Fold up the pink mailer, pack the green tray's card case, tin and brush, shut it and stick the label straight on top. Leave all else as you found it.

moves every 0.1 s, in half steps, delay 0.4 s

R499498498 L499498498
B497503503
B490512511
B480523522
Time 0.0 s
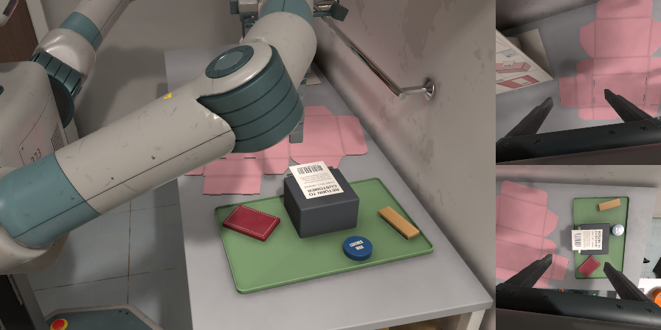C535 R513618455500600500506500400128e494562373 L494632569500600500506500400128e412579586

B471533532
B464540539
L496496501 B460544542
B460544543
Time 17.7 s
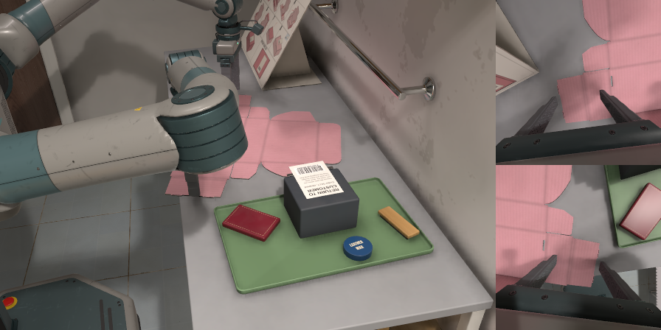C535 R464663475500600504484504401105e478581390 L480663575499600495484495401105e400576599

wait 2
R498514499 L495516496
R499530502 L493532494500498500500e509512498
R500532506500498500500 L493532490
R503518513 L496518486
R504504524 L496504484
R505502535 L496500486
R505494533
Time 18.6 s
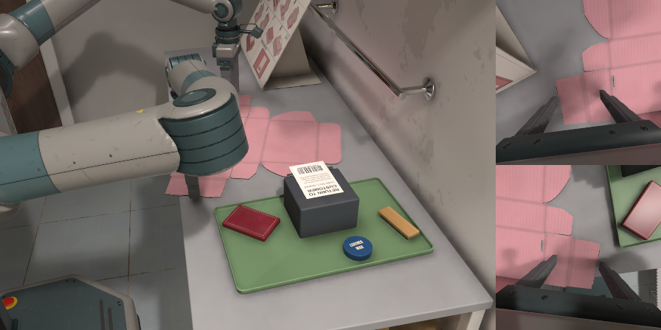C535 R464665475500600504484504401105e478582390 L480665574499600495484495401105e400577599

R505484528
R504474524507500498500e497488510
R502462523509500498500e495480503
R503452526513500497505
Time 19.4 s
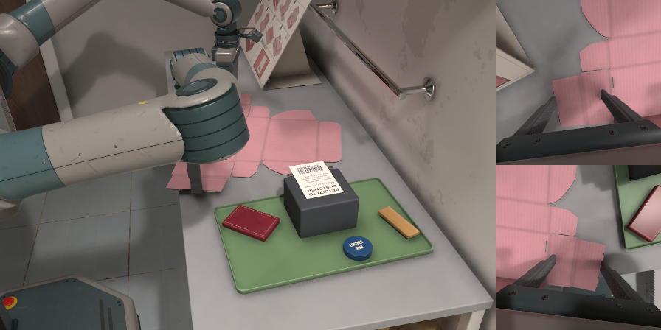C535 R465664479500600501485501401110e479582396 L479667574500600498485498401109e400576599

R508494554528500495473
R507516556526500495500
R507546556524500496482
R505570549515500500500
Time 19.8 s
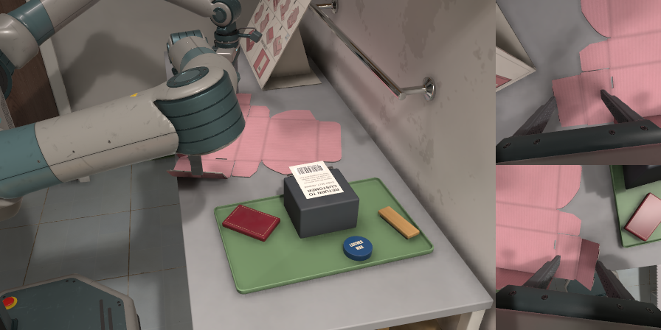C535 R465654482501600506485506401087e477577395 L479667575500600499485499401109e400576599

R506574537504500501493 L500498494498500501510
R505556528498500499500e507528543
R500542521494500500500 L498500499496500499490
R499530510
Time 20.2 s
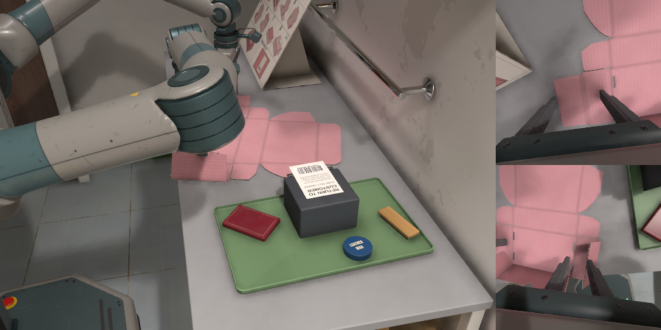C535 R466653491503599516485516402043e478578396 L479667573500600497485497401105e401577598

R498514501496500499500
R497484481496500499500
R493462459494500500500
R491466437489500503500
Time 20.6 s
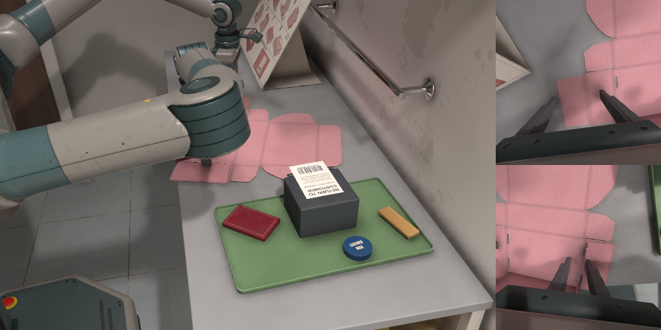C535 R467664496502599515485515402036e479584402 L479667572500600496485496401105e401577598

R488490424484500504500
R486514423482500503500
R488524432482500503500
R491520452
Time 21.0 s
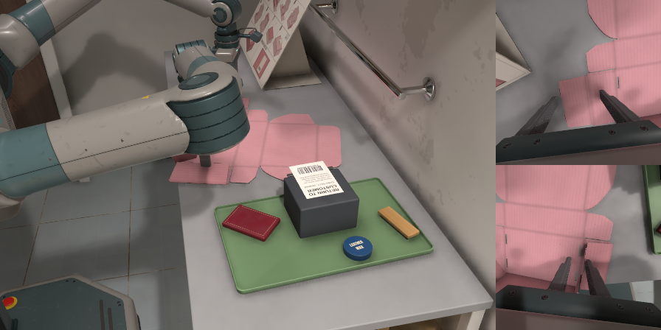C535 R467662493502599512485512402035e479583403 L479667572500600496485496401105e401577599

hold
hold
R499500498498500499500
R498500499498500499464
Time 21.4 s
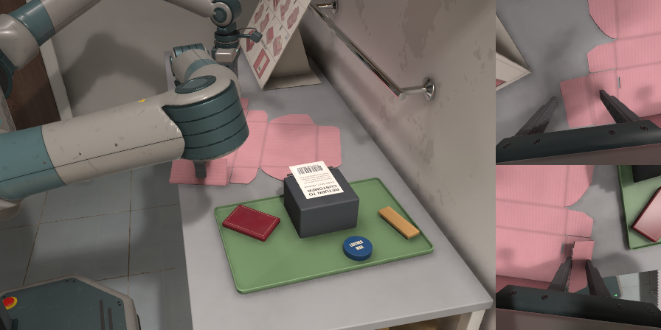C535 R465664481500600502485502401036e479581397 L479667572500600496485496401105e400577599

hold
hold
hold
L498500493
